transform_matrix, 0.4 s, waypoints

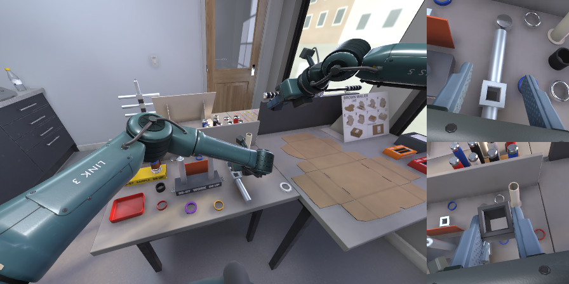R 615 -141 361, 66 33 -67, 44 -90 -1, 32. L 582 -33 110, 69 26 -67, 35 -94 0, 58. Base. Head 7 34. Camera 118 11 526, 82 10 -56, 13 -99 0
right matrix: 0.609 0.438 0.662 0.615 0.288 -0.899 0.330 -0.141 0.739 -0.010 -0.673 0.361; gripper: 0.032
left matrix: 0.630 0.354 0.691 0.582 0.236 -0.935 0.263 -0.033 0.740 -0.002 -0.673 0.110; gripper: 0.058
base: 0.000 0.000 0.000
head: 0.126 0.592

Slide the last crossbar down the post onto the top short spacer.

right matrix: 0.608 0.437 0.663 0.614 0.288 -0.900 0.329 -0.141 0.740 -0.009 -0.673 0.361; gripper: 0.001
left matrix: 0.618 0.379 0.689 0.587 0.253 -0.925 0.282 -0.037 0.745 0.000 -0.668 0.053
